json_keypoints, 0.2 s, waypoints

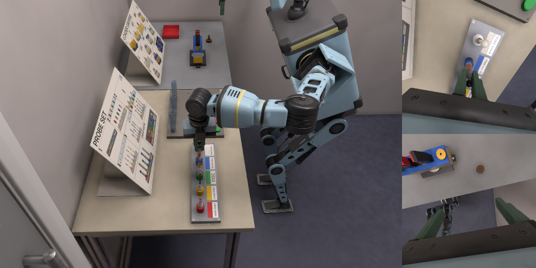R 380 -441 217, 0 0 -100, 0 -100 0, 110. L 511 456 92, 0 0 -100, -99 -12 0, 11. Base. Camera 516 1237 935, -1 -71 -70, -100 2 0
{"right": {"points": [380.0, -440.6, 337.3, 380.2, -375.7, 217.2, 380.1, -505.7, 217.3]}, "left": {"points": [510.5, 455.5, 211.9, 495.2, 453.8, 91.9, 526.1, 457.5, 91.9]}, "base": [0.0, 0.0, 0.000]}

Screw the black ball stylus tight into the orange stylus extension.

{"right": {"points": [380.0, -440.5, 337.6, 380.3, -375.6, 217.6, 380.2, -505.6, 217.7]}, "left": {"points": [510.6, 455.5, 212.0, 501.5, 459.4, 92.0, 520.0, 451.5, 92.0]}}
